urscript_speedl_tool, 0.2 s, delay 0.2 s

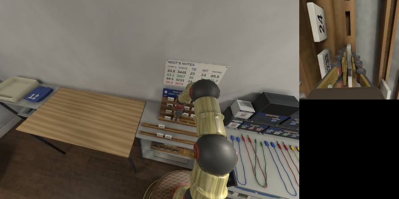R 251 936 600, 1 100 3, -22 3 -98, 9. Base. Camera 991, 0 74 67, 100 0 0

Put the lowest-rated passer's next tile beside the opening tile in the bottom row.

speedl(in_tool([0.000, 0.000, 0.000, 0.00, 0.00, 0.00]), a=5)
rq_move(217)
set_base([0.000, 0.000, 0.00])
